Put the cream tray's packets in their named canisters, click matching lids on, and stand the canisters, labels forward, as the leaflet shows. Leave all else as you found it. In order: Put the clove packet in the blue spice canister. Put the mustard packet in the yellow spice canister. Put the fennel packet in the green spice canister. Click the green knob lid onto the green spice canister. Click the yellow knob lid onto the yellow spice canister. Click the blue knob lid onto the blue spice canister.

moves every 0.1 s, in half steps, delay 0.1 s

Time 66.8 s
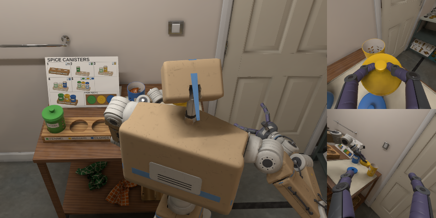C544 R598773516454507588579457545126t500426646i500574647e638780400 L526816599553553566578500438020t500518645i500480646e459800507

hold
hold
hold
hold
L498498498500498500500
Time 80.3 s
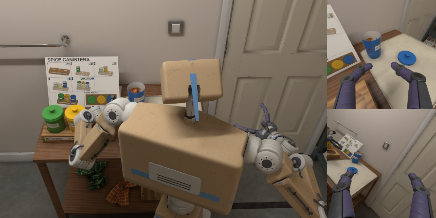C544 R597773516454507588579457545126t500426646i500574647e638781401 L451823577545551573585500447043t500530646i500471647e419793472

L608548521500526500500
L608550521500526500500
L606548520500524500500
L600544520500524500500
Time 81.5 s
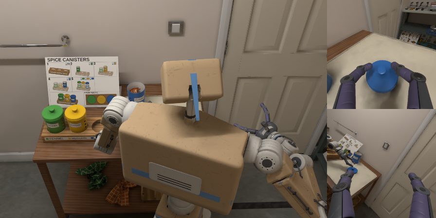C544 R597773516454507588579457545126t500426646i500574647e638781400 L498844587569550552560500420043t500530646i500471647e438800498

hold
hold
hold
L496498498
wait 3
L500506500
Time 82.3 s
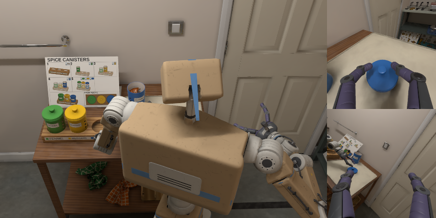C544 R597773516454507588579457545126t500426646i500574647e638781400 L498844587569550552560500420043t500530646i500471647e438800497

L504518502
L507532505
L509540507
L507540505
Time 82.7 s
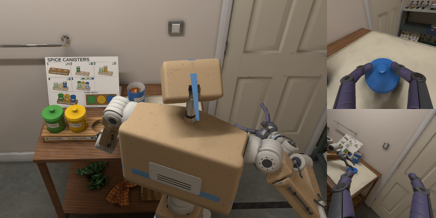C544 R597773516454507588579457545126t500426646i500574647e638781400 L499851588569550552560500420043t500530646i500471647e440800500

L506534503t500494500i500506500
L502520500500498500500
L500510498
Lt500494500i500506500
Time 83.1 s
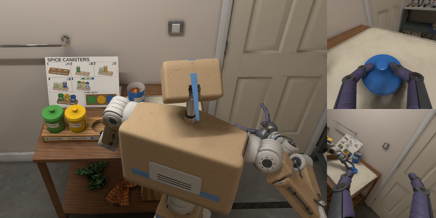C544 R597773516454507588579457545126t500426646i500574647e638780400 L500856589569550552560500420032t500525646i500476647e443800502

Lt500494500i500506500
Lt500494500i500506500
Lt500497500i500506500
L500496500t500491497i500514495
L500484500t500481492i500528487
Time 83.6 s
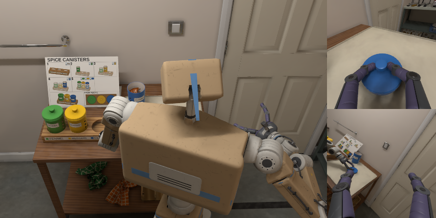C544 R597773516454507588579457545126t500426646i500574647e638781400 L500856588569550552560500420024t500521647i500480648e443800502

L498470500t500473487i500537479
L492450497500494500500t500474487
L484434498500488500500t500473487i500537480
L472430497500474500500
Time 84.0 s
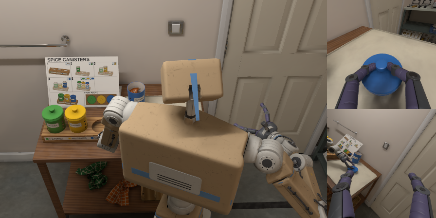C544 R597773516454507588579457545126t500426646i500574647e638781400 L499849589567550554563500422020t500519646i500481646e441801497

L458430499500460498500
L445434502500450498500
L437434505502444500500
L431432508502442500500
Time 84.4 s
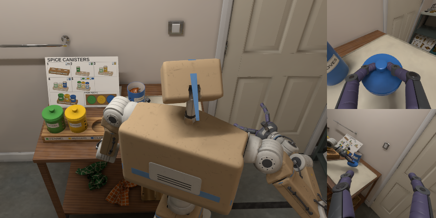C544 R597773516454507588579457545126t500426646i500574647e638781400 L489835589548550572583500444020t500519646i500481647e444804483

L428430514502442500500
L429432518502444500500
L433440518500450500500
L448454514500460500500
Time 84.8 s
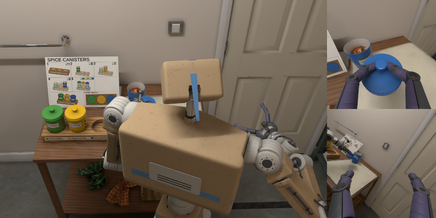C544 R597773516454507588579457545126t500426646i500574647e638781401 L474821593516550585598500481020t500519646i500481647e454806478

L465468508500472500500
L481484504
hold
hold
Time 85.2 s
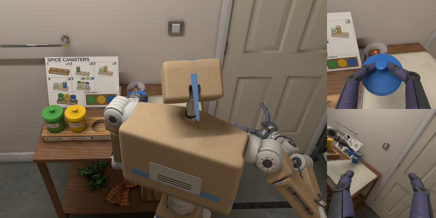C544 R597773516454507588579457545126t500426646i500574647e638781401 L467815594503550586600500497020t500519646i500481647e459806479

L498500500500498500500
hold
hold
hold
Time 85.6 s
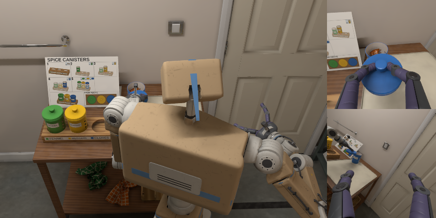C544 R597773516454507588579457545126t500426646i500574647e638781400 L467815595502550586600500498020t500519646i500481647e460806479

L496498516504494500500
L494500538508486501500
L493500564512478501500
L490502583516472502500
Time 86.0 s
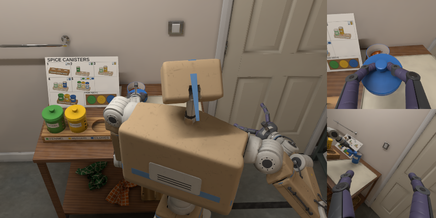C544 R597773516454507588579457545126t500426646i500574647e638781401 L466816600496547588600500505020t500519646i500481647e465805486

L490502587516470502500
L491504579514472504500
L493506558512480503500
L494510534506488503500
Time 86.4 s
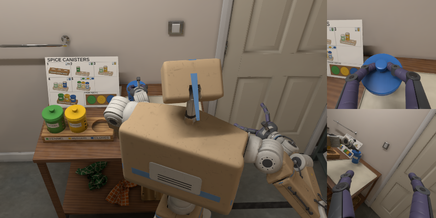C544 R597773516454507588579457545126t500426646i500574647e638780400 L464817618477537590597500524020t500519646i500481647e473801501

L494512517502494500500
L494510513
L495506511
L492502513498500498500
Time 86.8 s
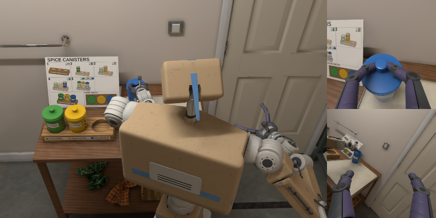C544 R597773516454507588579457545126t500426646i500574647e638780400 L463820623474536590596500528020t500519646i500481647e474800504

L495504511490500497500
L495506509482500496500
L495510507481500494500
L495516505483500494500
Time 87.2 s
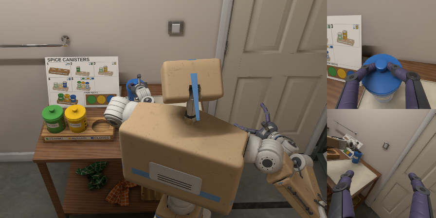C544 R597773516454507588579457545126t500426646i500574647e638780400 L462821625475544586596500528020t500519646i500481647e474798509

L498522500e492496513
L498524496496500500500e492500503
L499528494
L499530494
